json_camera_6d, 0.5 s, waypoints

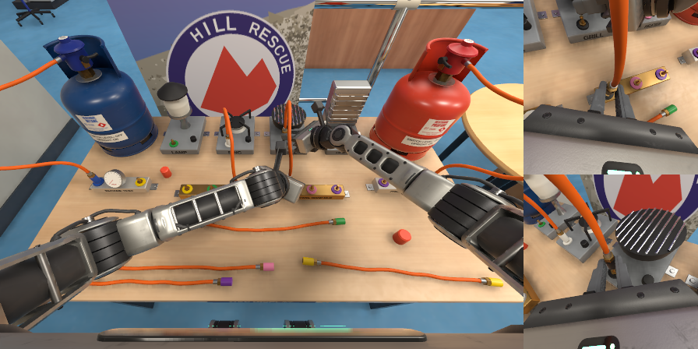R 85 -131 708, -61 -20 77, 71 -57 41, 17. L 73 18 604, 34 -4 94, 86 41 -29, 17. Base. Head 0 54. Camera 1323, 0 -58 -81
{"right": {"position": [0.085, -0.131, 0.708], "rotation": [-0.361, -0.794, -0.490, 0.708, -0.575, 0.410], "gripper": 0.017}, "left": {"position": [0.073, 0.018, 0.604], "rotation": [0.374, -0.911, -0.173, 0.864, 0.410, -0.292], "gripper": 0.017}, "base": [0.000, 0.000, 0.000], "head": [0.001, 0.949]}

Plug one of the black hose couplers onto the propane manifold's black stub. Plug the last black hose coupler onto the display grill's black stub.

{"right": {"position": [0.085, -0.128, 0.712], "rotation": [-0.363, -0.793, -0.489, 0.707, -0.576, 0.410], "gripper": 0.000}, "left": {"position": [0.072, 0.020, 0.607], "rotation": [0.375, -0.910, -0.176, 0.863, 0.412, -0.291], "gripper": 0.000}, "base": [0.000, 0.000, 0.000], "head": [0.000, 0.948]}
